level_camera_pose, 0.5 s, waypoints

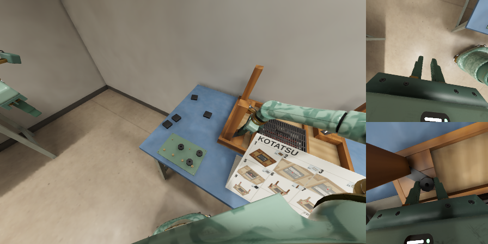R 334 565 409, -20 97 15, 58 -1 81, 35. L -493 281 285, -10 98 19, 87 18 -46, 21. Base. Head -15 50. Camera 639, 0 76 64, 100 0 0
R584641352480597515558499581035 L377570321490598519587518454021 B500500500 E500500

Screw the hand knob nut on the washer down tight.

R584641352477597510539500592047
